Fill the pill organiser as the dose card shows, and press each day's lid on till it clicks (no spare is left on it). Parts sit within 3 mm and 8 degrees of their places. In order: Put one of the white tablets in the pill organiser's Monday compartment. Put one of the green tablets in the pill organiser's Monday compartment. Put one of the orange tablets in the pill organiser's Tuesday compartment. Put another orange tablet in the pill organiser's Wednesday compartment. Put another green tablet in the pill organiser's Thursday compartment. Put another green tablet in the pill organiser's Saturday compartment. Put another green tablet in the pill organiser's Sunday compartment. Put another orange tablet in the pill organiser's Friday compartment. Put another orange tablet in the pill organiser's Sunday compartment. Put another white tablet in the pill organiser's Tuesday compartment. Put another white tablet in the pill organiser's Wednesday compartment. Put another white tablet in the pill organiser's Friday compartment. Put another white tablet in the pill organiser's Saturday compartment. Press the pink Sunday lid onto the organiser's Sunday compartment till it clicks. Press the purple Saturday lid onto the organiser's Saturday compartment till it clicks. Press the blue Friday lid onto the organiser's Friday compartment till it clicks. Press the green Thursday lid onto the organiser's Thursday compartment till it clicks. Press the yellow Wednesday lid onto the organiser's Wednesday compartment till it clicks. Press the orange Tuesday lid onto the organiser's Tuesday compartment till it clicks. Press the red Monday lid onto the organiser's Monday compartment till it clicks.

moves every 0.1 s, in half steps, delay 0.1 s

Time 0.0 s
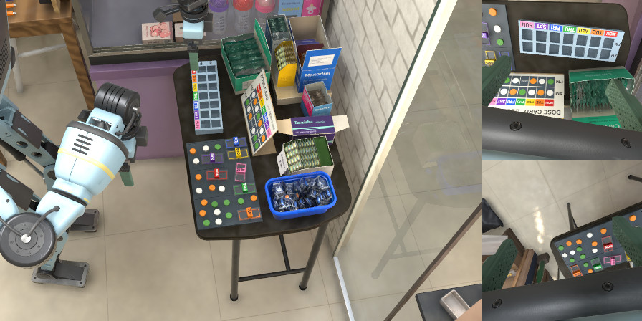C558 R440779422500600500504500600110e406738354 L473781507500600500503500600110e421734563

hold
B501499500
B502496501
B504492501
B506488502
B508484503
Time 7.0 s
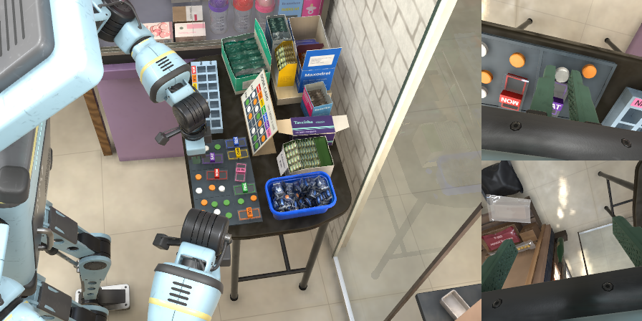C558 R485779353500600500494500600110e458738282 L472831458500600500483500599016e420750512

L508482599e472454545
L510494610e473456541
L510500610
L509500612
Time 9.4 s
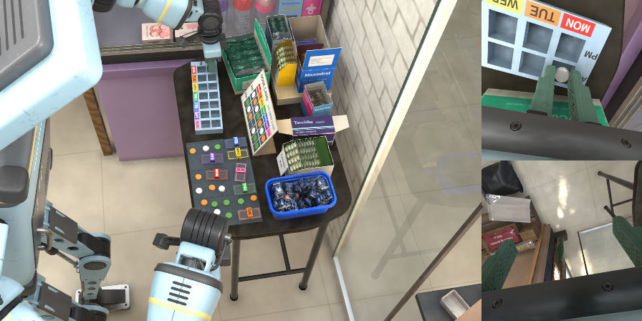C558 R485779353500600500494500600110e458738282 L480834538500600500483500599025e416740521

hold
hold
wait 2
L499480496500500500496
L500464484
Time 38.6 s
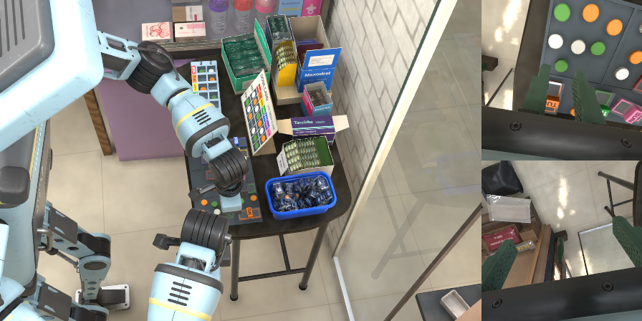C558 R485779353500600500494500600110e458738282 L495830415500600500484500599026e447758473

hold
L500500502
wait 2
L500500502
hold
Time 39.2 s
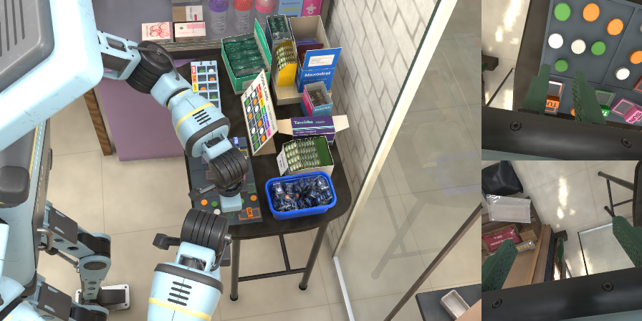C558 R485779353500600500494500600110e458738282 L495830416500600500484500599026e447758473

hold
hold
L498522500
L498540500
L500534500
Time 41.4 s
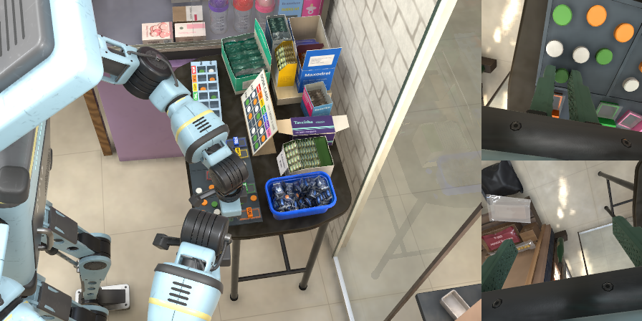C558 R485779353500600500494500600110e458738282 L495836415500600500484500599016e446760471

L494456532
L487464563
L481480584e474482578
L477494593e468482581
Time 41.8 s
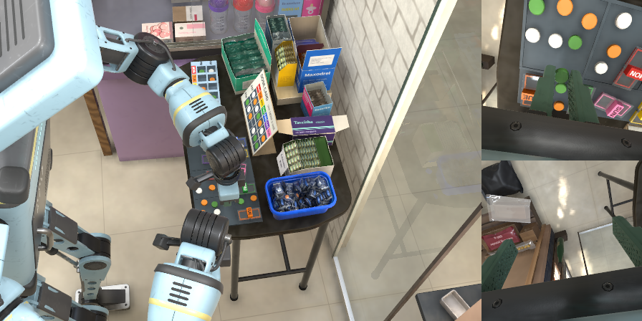C558 R485779353500600500494500600110e458738282 L492828427500600500484500599016e443756485

L476500595e462484577
L476502597e457484572
L478500596e457478568
L480500596
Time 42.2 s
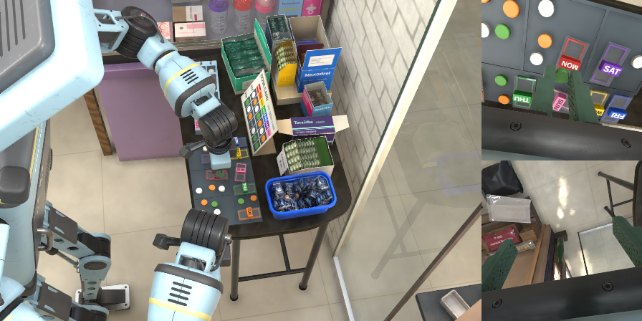C558 R485779353500600500494500600110e458738282 L488828446500600500484500599016e436754497

L478502598
L478500598
L478500598
L478502596
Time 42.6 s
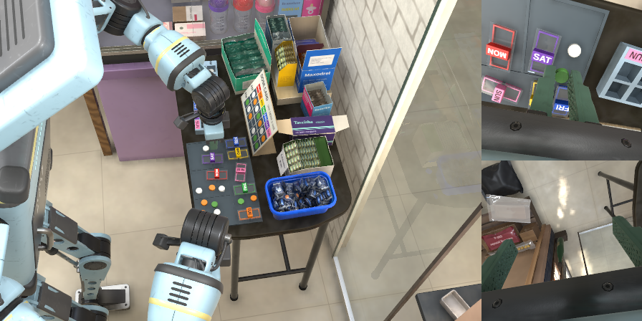C558 R485779353500600500494500600110e458738282 L482828470500600500484500599016e424747513

L478502598
L478504596
L482508582e470472528
L486508558
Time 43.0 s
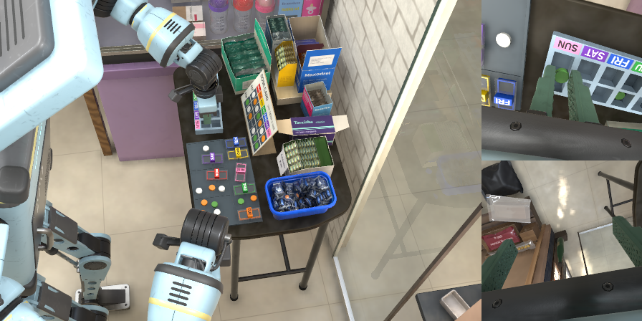C558 R485779353500600500494500600110e458738282 L478829490500600500484500599016e415741521

L492504533
L498502510
hold
hold
hold
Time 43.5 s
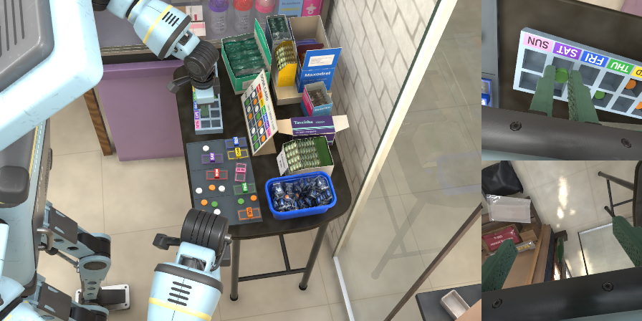C558 R485779353500600500494500600110e458738282 L477829495500600500484500599016e414739522

L500514500
L500526498
L499522498
L500510500500500500510
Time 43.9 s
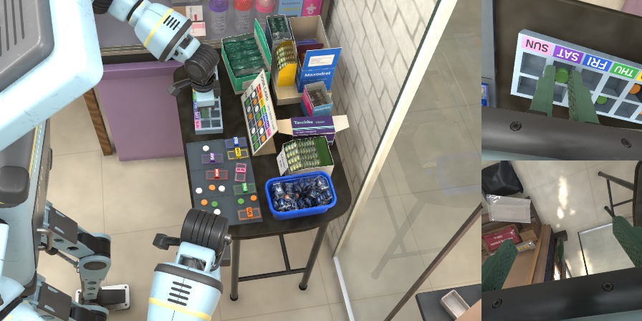C558 R485779353500600500494500600110e458738282 L477833494500600500484500599016e414741521

hold
hold
hold
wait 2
L499482496
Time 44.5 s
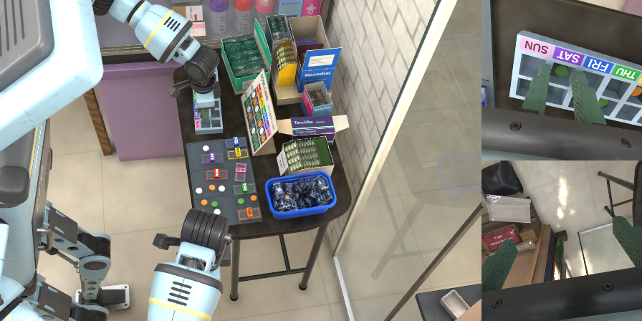C558 R485779353500600500494500600110e458738282 L477833494500600500484500599026e414741521

L499466485
L503470455500508498500
L505486423500518500500
L505494404500522500500
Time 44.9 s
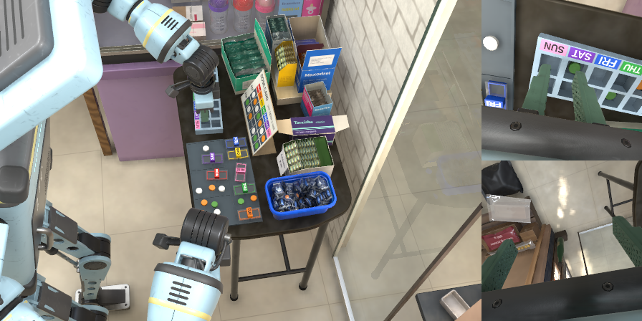C558 R485779353500600500494500600110e458738282 L477828485500600500491500600026e416741520

L505498398500522500500
L504500400500520500500e542524465
L504500400500520500500
L506500401500520500500
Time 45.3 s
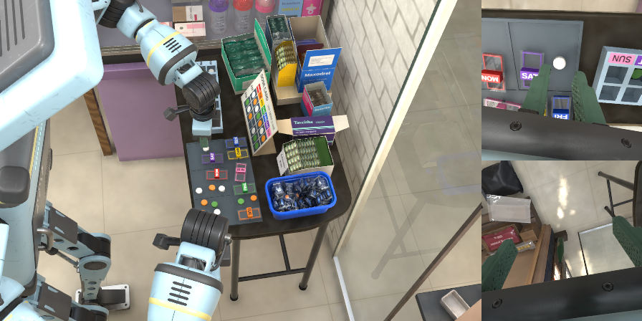C558 R485779353500600500494500600110e458738282 L478828465500600500505500600026e422746514

L506500401500522500500
L504500400500522500500
L504500400500520500500
L505500398500520500500e545520435
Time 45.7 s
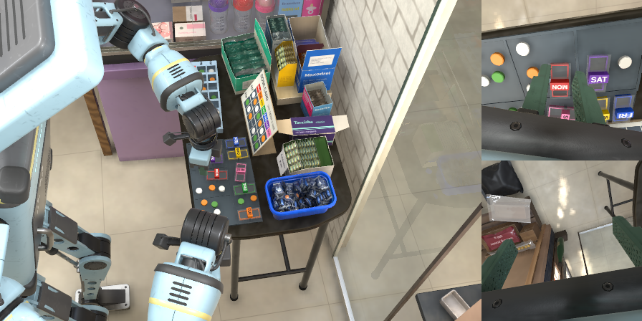C558 R485779353500600500494500600110e458738282 L479828440500600500523500597026e434754500

L504502400500522500500e543516432
L504504402500522500500e539516427
L504506402500522500500e535516424
L504510417500520500500e529512433
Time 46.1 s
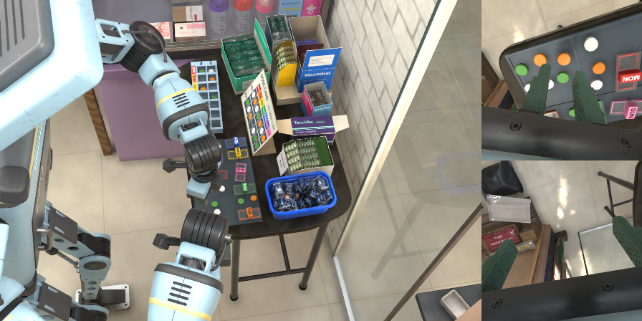C558 R485779353500600500494500600110e458738282 L480828418500600500539500592026e443757483

L503512439500518500500
L502506467498512500500
L500502490
hold
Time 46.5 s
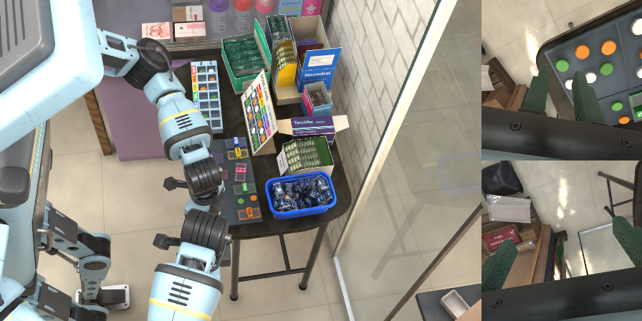C558 R485779353500600500494500600110e458738282 L480830410500600500547500588026e445758476

L500500500500500500500
L500504500
L500522500
L500538502
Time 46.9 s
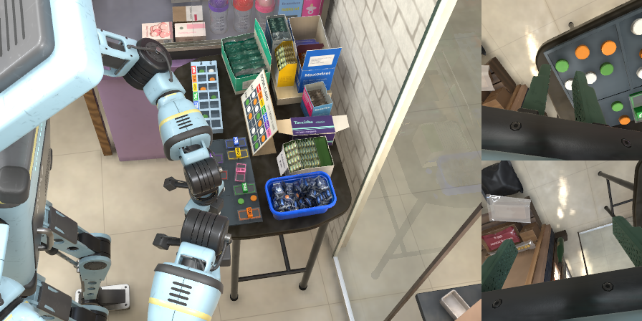C558 R485779353500600500494500600110e458738282 L481832410500600500547500588026e445759476

L500532502
L500518500
hold
L500502500
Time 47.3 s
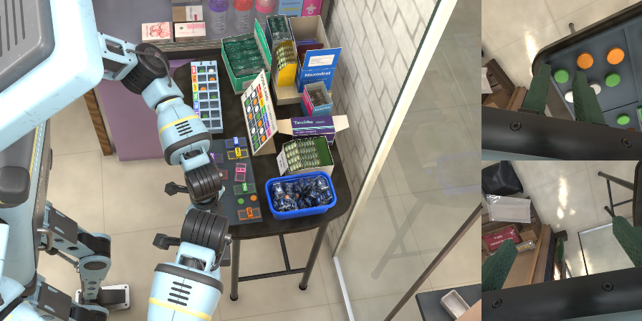C558 R485779353500600500494500600110e458738282 L480837410500600500547500588026e444761475

L500500500500500500488
hold
hold
hold
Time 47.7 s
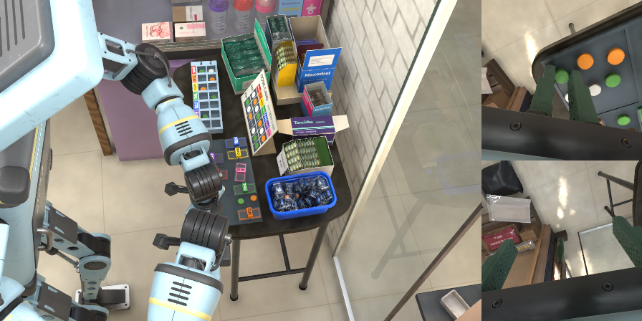C558 R485779353500600500494500600110e458738282 L480837410500600500547500588016e444761475

hold
L500500500500500500497
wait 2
L500480500
L501460506
L499456539500494500500
L496466573500490500500
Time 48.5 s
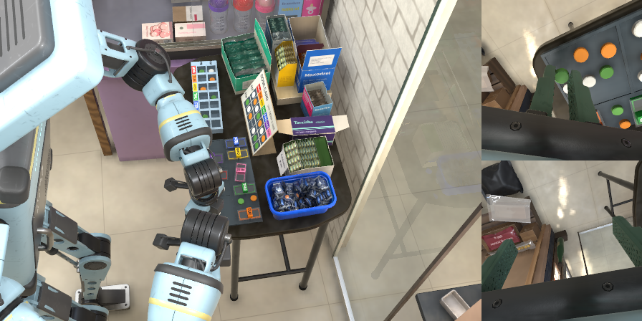C558 R485779353500600500494500600110e458738282 L480830413500600500546500589016e444758479

L495482594500488500500e474476578
L495494602500488500500e468476579
L496500608500488500500e460476577
L496502608500488502500e457476572
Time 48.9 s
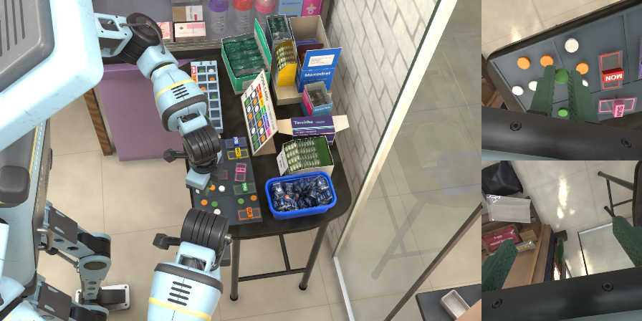C558 R485779353500600500494500600110e458738282 L479828436500600500537500593016e437753497

L496500606500488500500e457472564
L496500606500488500500e456472559
L496500606500488500500e457470555
L494502608501488502500
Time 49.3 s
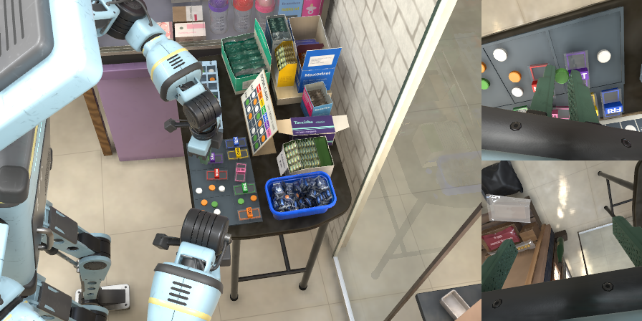C558 R485779353500600500494500600110e458738282 L478828459500600500529500596016e427747511

L496502606500488500500
L497504604500488500500
L497508588500488500500
L498508567500488500500
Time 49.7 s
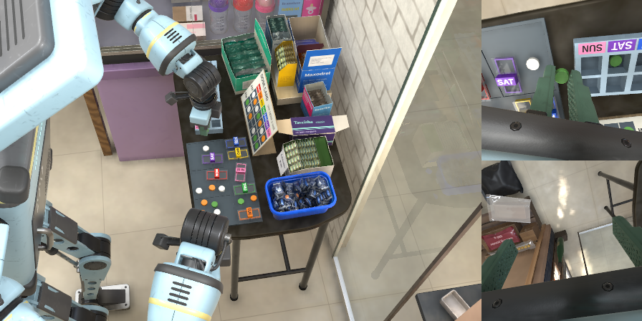C558 R485779353500600500494500600110e458738282 L478828479500600500521500598016e420742518

L499506537
hold
hold
hold
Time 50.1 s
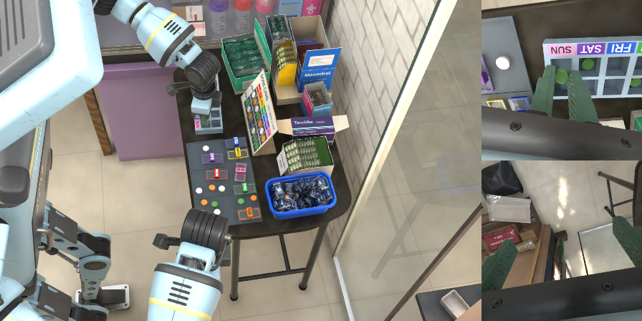C558 R485779353500600500494500600110e458738282 L478829486500600500517500599016e417741520

hold
L498512500
L498524500
L498522500
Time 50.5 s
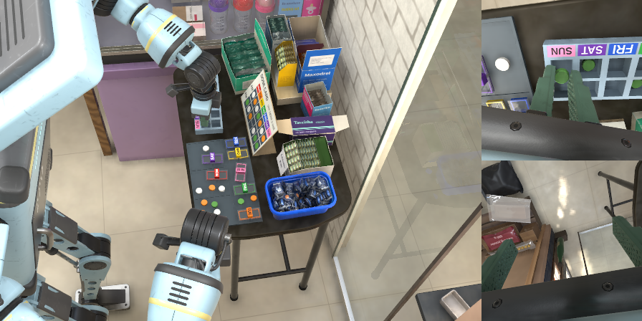C558 R485779353500600500494500600110e458738282 L477832486500600500517500599016e417742519

L500510500500500500510
hold
hold
hold
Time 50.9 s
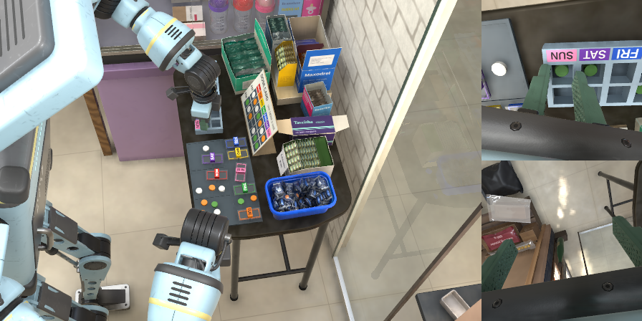C558 R485779353500600500494500600110e458738282 L477833486500600500517500599026e417743519

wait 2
L499482494
L500466482500498500500
L500470449500484500500e514498493
L501486414500470500500e528516478
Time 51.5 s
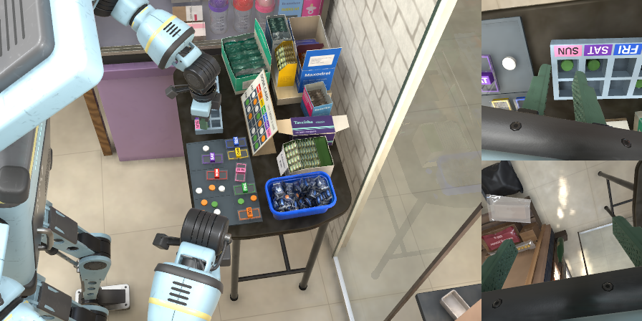C558 R485779353500600500494500600110e458738282 L477829483500600500514500599026e417741519

L502496393500464500500
L501500389500462500500
L500500391500462500500
L501500389500464500500
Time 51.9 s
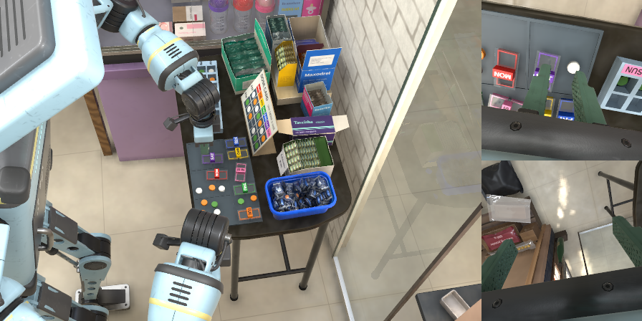C558 R485779353500600500494500600110e458738282 L478828457500600500483500599026e426750509

L500500391500464500500
L500500391500462500500e535536432
L500504391500462500500e535534426
L502506393500464500500e529536423
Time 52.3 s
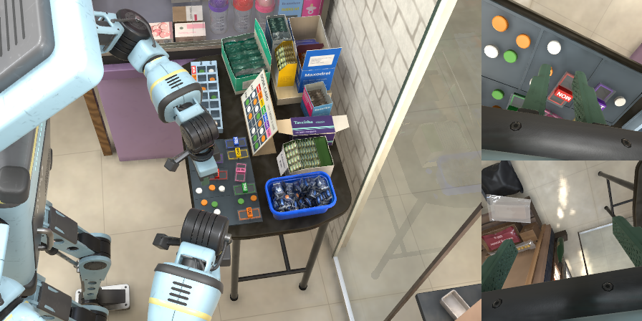C558 R485779353500600500494500600110e458738282 L478828435500600500459500591026e432757498

L499512411498464500500e517534430
L500512432498466500500
L501508463500480500500
L499504489500494500500
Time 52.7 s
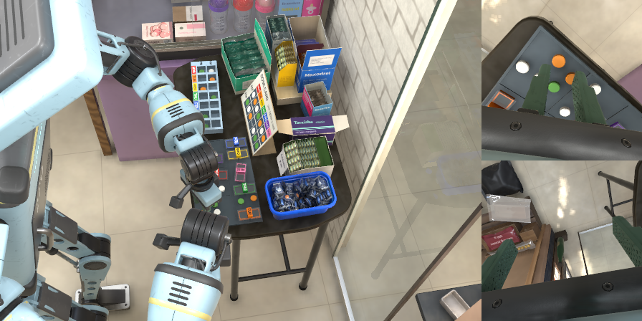C558 R485779353500600500494500600110e458738282 L478830417500600500437500578026e437764481

hold
hold
L500520500
L500540500
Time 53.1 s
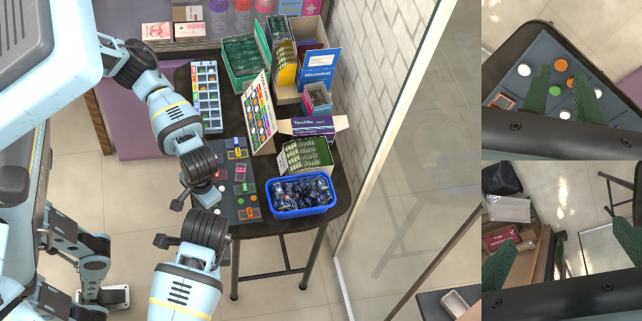C558 R485779353500600500494500600110e458738282 L478831417500600500437500578026e437764481

L500534500
L500518500
L500506500
L500502500500498500500
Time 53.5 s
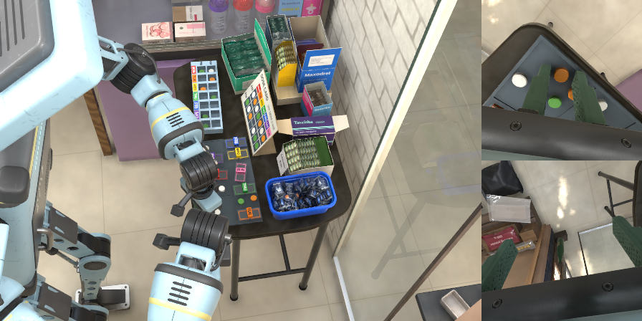C558 R485779353500600500494500600110e458738282 L478837417500600500437500578026e435766480

hold
L500500500500500500487
hold
hold
